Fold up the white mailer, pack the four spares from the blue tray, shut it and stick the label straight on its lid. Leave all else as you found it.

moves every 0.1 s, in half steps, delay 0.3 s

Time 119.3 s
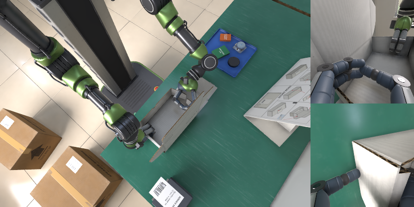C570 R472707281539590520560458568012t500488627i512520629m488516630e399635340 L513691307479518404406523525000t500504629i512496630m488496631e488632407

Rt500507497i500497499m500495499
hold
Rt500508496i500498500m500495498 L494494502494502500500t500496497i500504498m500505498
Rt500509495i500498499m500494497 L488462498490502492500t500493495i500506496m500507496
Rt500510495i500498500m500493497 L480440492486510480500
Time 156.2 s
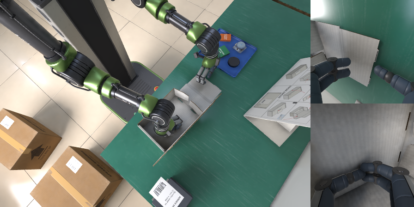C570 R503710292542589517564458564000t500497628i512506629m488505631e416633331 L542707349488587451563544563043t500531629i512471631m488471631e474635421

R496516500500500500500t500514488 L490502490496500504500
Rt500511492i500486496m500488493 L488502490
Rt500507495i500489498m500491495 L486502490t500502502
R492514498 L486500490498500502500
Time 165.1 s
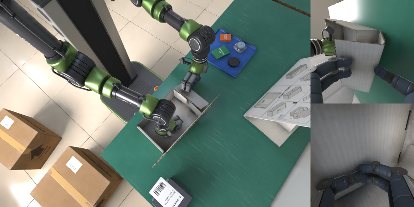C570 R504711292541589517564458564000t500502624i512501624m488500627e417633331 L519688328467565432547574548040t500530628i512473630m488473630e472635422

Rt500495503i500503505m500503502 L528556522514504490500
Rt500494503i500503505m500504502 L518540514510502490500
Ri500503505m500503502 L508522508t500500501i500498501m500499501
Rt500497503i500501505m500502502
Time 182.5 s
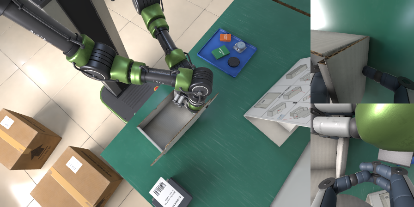C570 R531692317525591533542459581000t500505621i512504631m488504631e441625331 L513707321481590461568540561005t500509625i512486630m488486631e477634409

Lt500501500
R498530502 Li500499500m500499500
Lt500501500
hold
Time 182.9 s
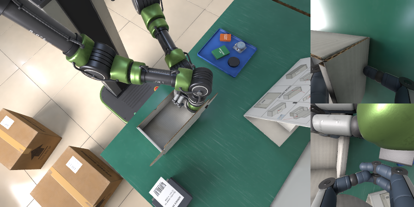C570 R531692316525591532542460581000t500506621i512504631m488504631e441625331 L512707321481590461568541561009t500510625i512485630m488485630e477634409

Li500501500
Lt500502501
Lt500504502i500500501
Lt500503503
Lt500502502
Lt500502502
L504502498
L506504498
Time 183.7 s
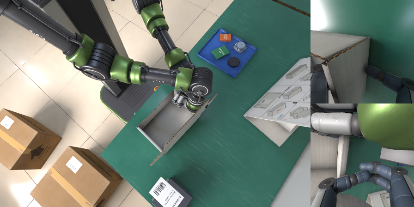C570 R531692316525591532542460582000t500506621i512504630m488504631e441624331 L512707321481590461568541561013t500515628i512484631m488484630e477634409

Lt500501501
hold
hold
hold
hold
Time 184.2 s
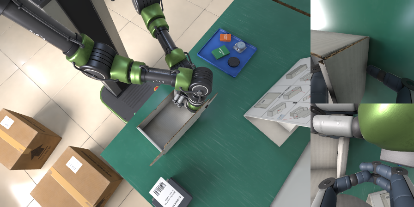C570 R531692316525591532542460582000t500506621i512504630m488504631e441624331 L513707321481590461568541561016t500517630i512484631m488484630e477634409

Lm500500501
hold
hold
hold
Li500500499m500500499
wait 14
R496534502 L502498498t500502500i500498500m500498500
R496538502 Lt500505500i500496500m500496500
L500496498i500496500m500496500
R498540502510498498500t500489510 Li500497500
hold
Lt500501500
hold
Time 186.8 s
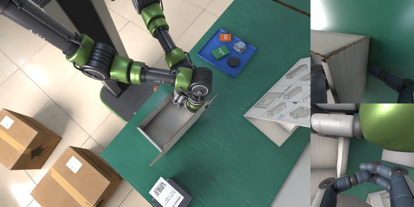C570 R531692316525591531542460582000t500506620i512504630m488504630e441624331 L513706321481590461568541561023t500520630i512481630m488481630e477634409

hold
hold
R496538504
L506504496
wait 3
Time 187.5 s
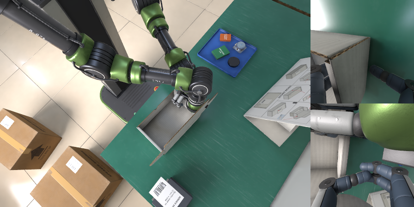C570 R531693316526592531542461582000t500506620i512504630m488504630e442624331 L512706321481590461568541561026t500522630i512479630m488479630e477634409

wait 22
R496522502516496496500
R496504502522494494500
R494488500
R490472496
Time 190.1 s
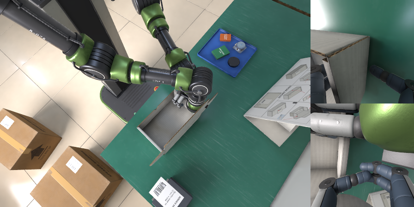C570 R531692316525592531542461582000t500506620i512504630m488504630e441624331 L513706321481590461568541561026t500522630i512479630m488479630e477634408

R478454490512496490500m500500499
R466444484510496484500
R466456486
R478476492506498490500
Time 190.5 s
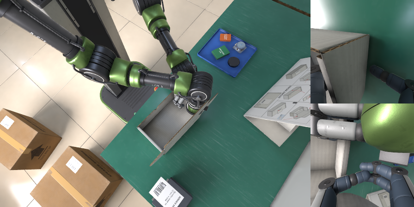C570 R531690316526588539540453579000t500505622i512504631m488504631e440625330 L514707320480590461568541561026t500522630i512479630m488479630e477634409

hold
hold
hold
hold
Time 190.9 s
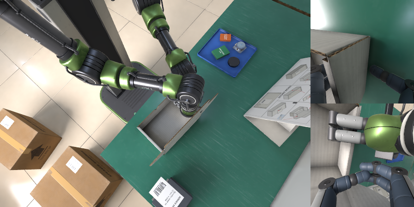C570 R526683314532585543535448578000t500505622i512504631m488504631e433628330 L513706320481590461568541561026t500522630i512479630m488479630e477634409

hold
hold
R496502502
hold
